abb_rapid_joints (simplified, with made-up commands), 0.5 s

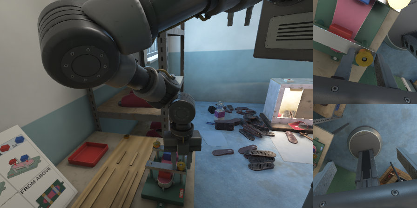R joints 154 7 -129 125 -32 39 -154, 377 -88 537, 0 0 -100, 0 -100 0, 110. L joints 29 73 -88 132 -49 -48 99, 181 387 99, 1 0 -100, -51 -86 -1, 36. Torso joints 942. Base. Camera -138 632 488, 82 -43 -38, -48 -87 -6
T_ROB_R: MoveAbsJ [154.3,7.2,-129.1,124.7,-31.6,39.0,-154.3], v10, fine, tool0;
T_ROB_R: g_MoveTo 110.0;
T_ROB_L: MoveAbsJ [29.2,72.9,-88.3,132.0,-49.2,-48.0,99.4], v10, fine, tool0;
T_ROB_L: g_MoveTo 36.1;
Set_torso [941.7];
Set_base [0.0,0.0,0.0];

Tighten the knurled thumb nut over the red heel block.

T_ROB_R: MoveAbsJ [154.3,7.2,-129.2,124.7,-31.6,39.0,-154.4], v10, fine, tool0;
T_ROB_L: MoveAbsJ [28.3,73.2,-87.0,131.8,-49.3,-47.2,105.9], v20, fine, tool0;
T_ROB_L: g_MoveTo 19.1;
